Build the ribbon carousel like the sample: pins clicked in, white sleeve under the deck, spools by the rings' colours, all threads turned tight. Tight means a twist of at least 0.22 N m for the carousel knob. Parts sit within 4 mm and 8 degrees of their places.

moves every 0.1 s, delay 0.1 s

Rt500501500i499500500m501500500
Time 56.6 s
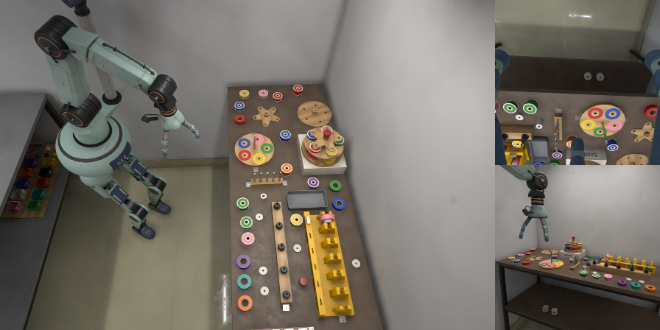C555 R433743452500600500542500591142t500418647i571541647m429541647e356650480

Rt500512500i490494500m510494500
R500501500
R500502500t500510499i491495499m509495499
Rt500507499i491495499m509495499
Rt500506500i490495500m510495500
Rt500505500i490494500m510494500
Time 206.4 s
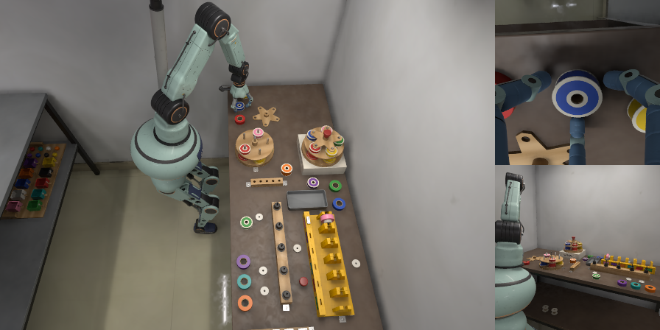C555 R493811558500600499551501586062t500461646i534519646m467519646e471669529

hold
Rt500504500i496498500m504498500
R500501500
Rt500504500i496498500
Rt500504500i496498500m504498500
Rt500504500i496498500
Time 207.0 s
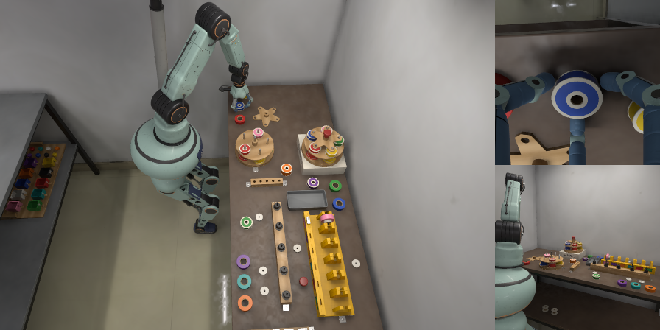C555 R493811558500600499551501586052t500466646i530517646m471517646e472669529

Rt500504500i496498500m504498500
Rt500499500i496498500m504498500
Rt500503499i495497498m505497498
R500499500t500509497i489493496m511493496
R500495500t500514495i484491493m516491493
R500489498t500513496m515492494
R500478491i485491494
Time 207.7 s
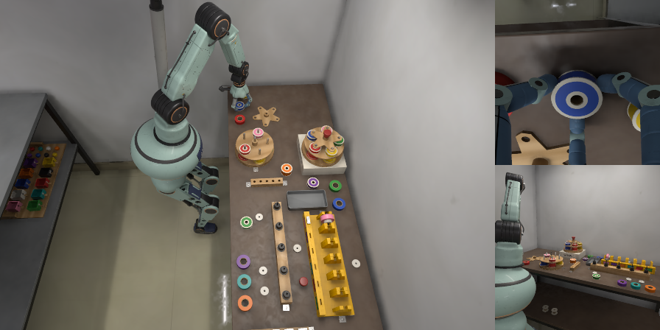C555 R493810558500600499551501586046t500468646i527516646m474515646e470668528

R502469482500501500500
R503470468500502500500
R504475456
R505479450500502500500
R505482449
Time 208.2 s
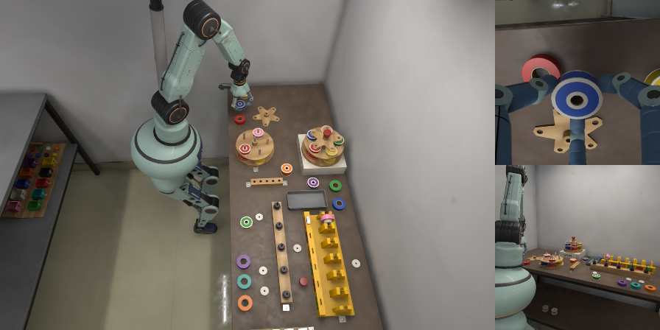C555 R495795542500600500552500585046t500468646i527516646m474515646e461657510

R505483448499502500500
R505484448499502500500
R505483448499502500500
R505483449
R505485451499502500500
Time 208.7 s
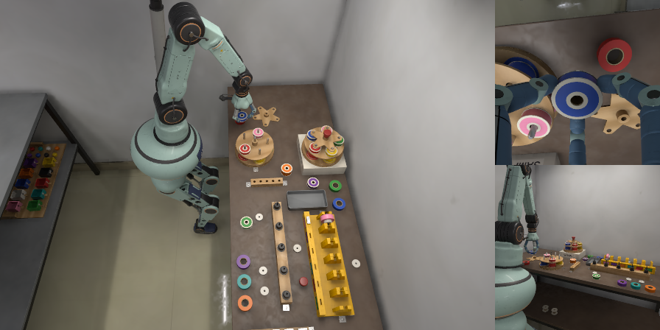C555 R497786514500600500556500583046t500468646i527516646m474515646e449651496

R504489455
R504496465499501500500
R503503477499501500500
R502506488
R501505496
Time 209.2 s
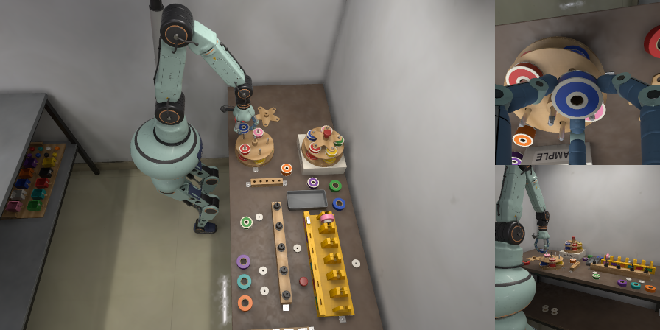C555 R499783495500600500557500582046t500468646i527516646m474515646e447650493

R500503500
hold
hold
hold
R501504500
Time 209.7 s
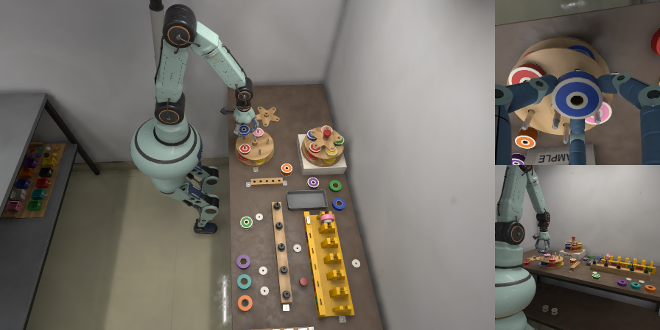C555 R499784495500600499558500582046t500468646i527516646m474515646e448650493

R501508500
R501510500
R500511500
R500513500
R500516500i486490494m514491494
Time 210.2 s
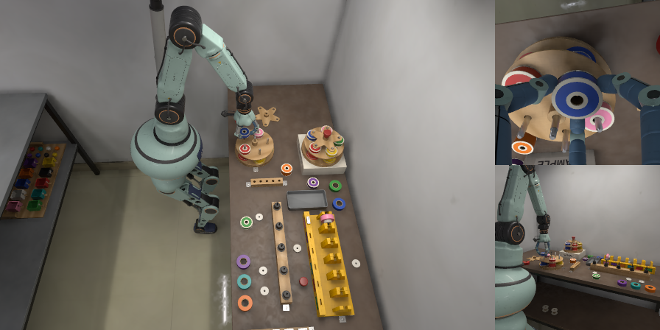C555 R499790495500600499558500582046t500468646i527516646m474515646e454652494

R500516500
R500515500
R500511500
R500506500
R500503500
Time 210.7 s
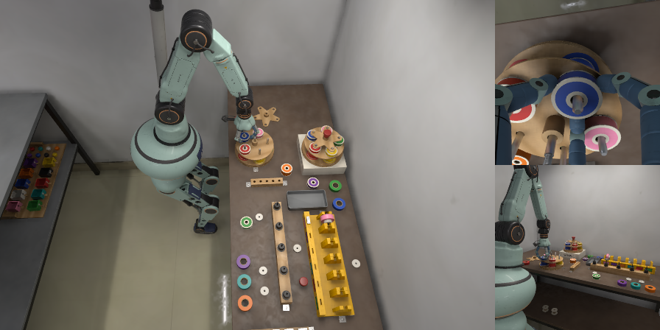C555 R500796495500600499558500582046t500468646i527515646m474515646e461655494

hold
hold
hold
R500499500t500506499i493495498m507495498
Rt500501500i499500500m501500500
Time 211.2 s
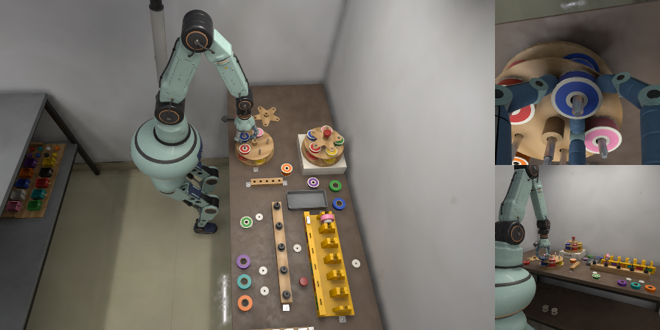C555 R499797495500600499557500582046t500468646i527515646m474515646e462655494

R500499500t500498500i502501500m498501500
Rt500496500i503502500m497502500
Rm497502500
Ri502501500m497502500
Ri502501500m497502500
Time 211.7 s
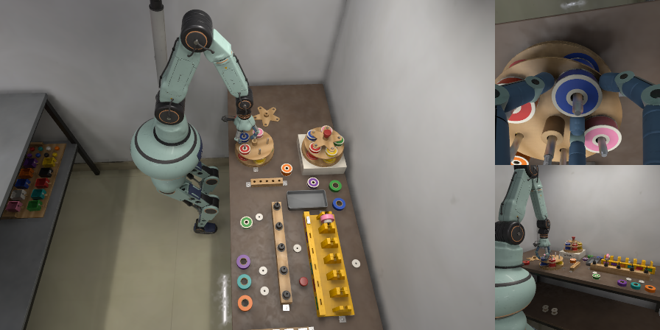C555 R500796495500600499557500582055t500464646i530517646m470517646e461655494

R500499500t500499500i502501500
R500495500i502501500m498501500
R500489500t500499500
R500478500
R500469497
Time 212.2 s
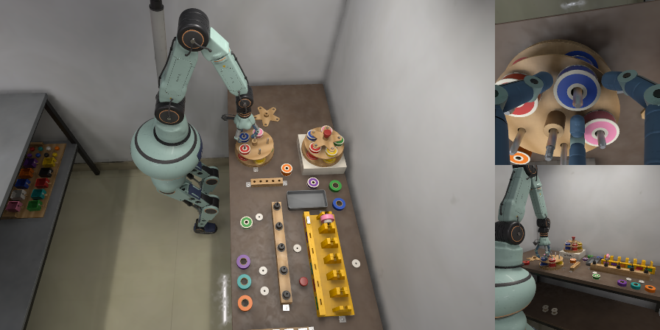C555 R500791495501600499557500582059t500462646i533518646m468519646e455653494

R500469487500502500500
R500474474500504501500
R501487460500505501500
R501499450500506500500t500499500i501501500m499501500
R501505447500507500500
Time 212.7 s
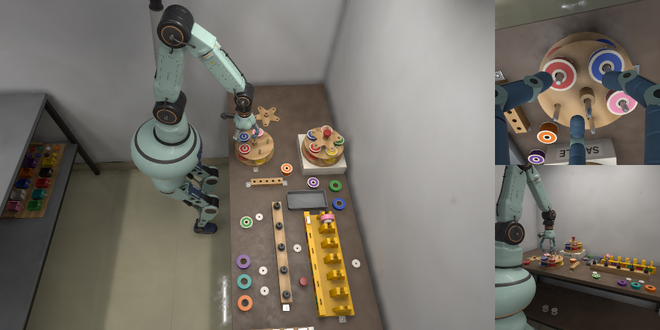C555 R500781478500600500563500577060t500462646i533519646m467519646e446650491

R501507446499508500500
R501507446499508500500
R501508446499507500500
R501508446499507500500
R501508446499507500500
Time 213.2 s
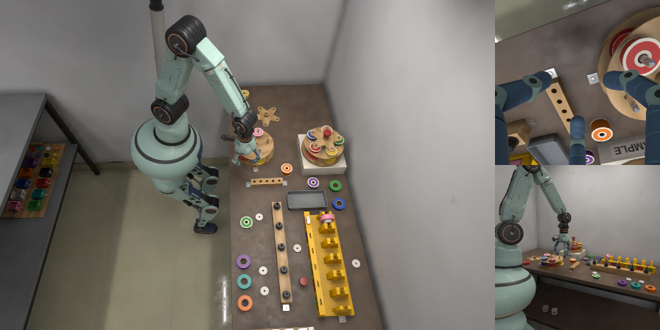C555 R500784448500600501574500568061t500462646i533519646m467519646e456654481

R501508446499507500500
R500508446499507500500
R500508446499508500500
R501508446499508500500
R501508446499507500500
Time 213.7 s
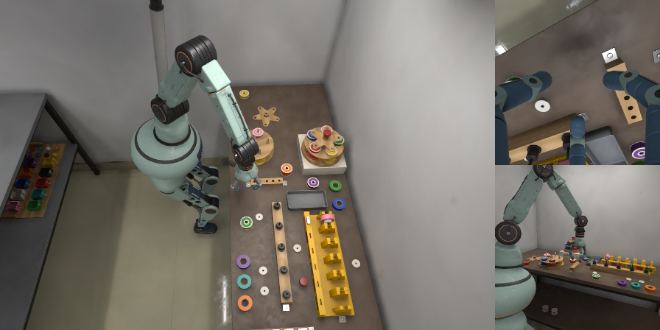C555 R500788419500600501582499557061t500461646i533519646m467519646e463661464

R501508446499507500500
R501509451499507500500
R501510457499506500500
R501511468499504500500
R500512481499502500500
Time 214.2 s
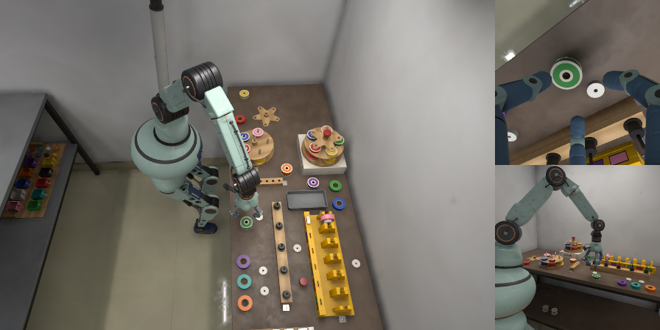C555 R501793394500600501588500547061t500461646i533519646m467519646e467671448

R500510491499501500500
R500507498
hold
hold
hold
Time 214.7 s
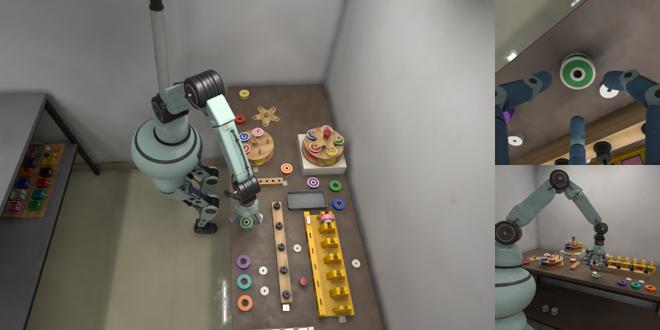C555 R501796392500600500589500546061t500461646i533519646m467519646e469673446

R500505500
R500511500
R500521500
R500527500
R500526500
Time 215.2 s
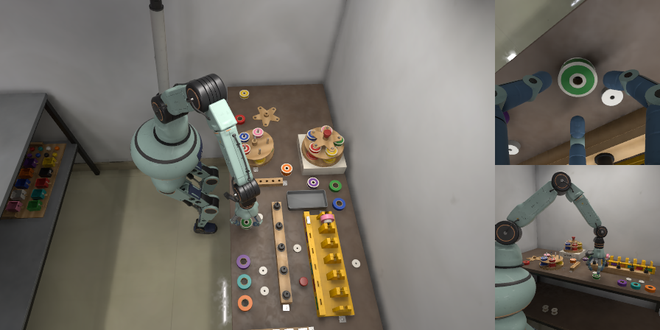C555 R501805392500600500589500546061t500461646i533519646m467519646e471677443

R500520500
R500513501
R500507500
R500503500
hold
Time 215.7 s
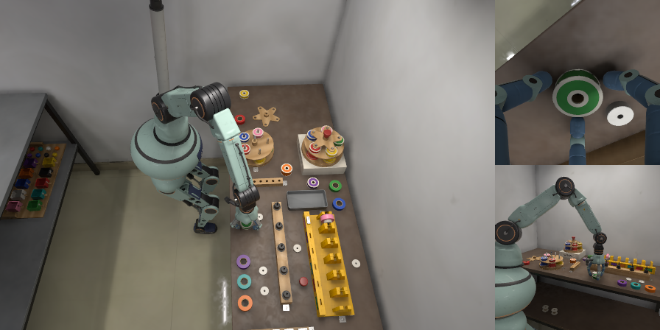C555 R501811392500600500589500546061t500461646i533519646m467519646e473681440

hold
Rt500504500i496498500m503498500
R500501500
Rt500505500m503498500
Rt500504500i496498500m503498500
Rt500504500m503498500
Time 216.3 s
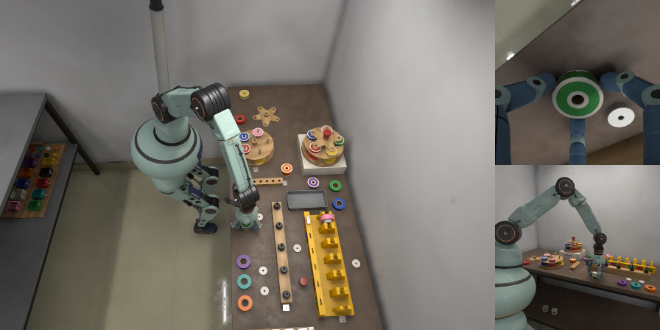C555 R501811392500600500589500546051t500467646i529517646m470517646e473681440

Rt500504500i497498500m503498500
Rt500499500i501500500m503498500
Rm500500501
R500499500t500505499i494496499m505497499
R500495500t500512497i487492496m511494496
R500489502t500515495i482490493m516491493
R502479508
R505472518m515491494
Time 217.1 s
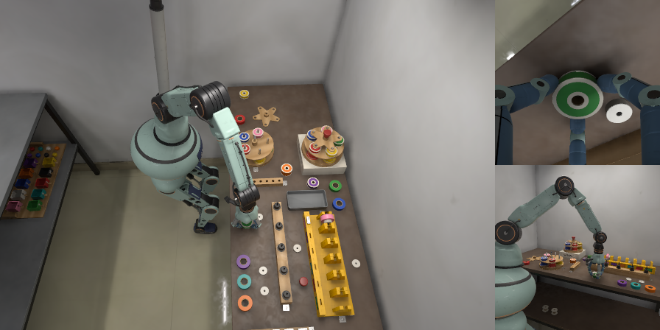C555 R501808393500600500589500546046t500470646i527516646m474516646e472677443

R509473531i485490494
R511479543
R513485549
R514488551501501500500
R514489551
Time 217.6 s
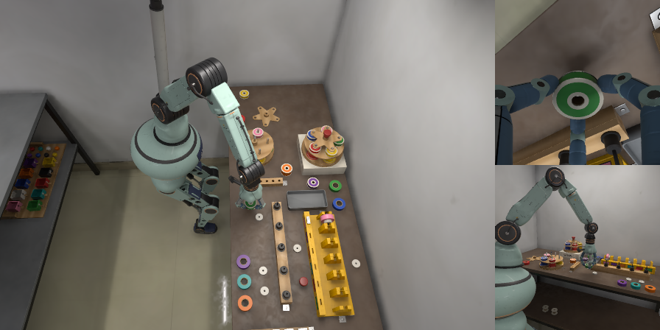C555 R507796413500600499589500546046t500470646i527516646m474516646e470666460

R513489550
R513489551
R514489551
R514489550
R514489550500501500500
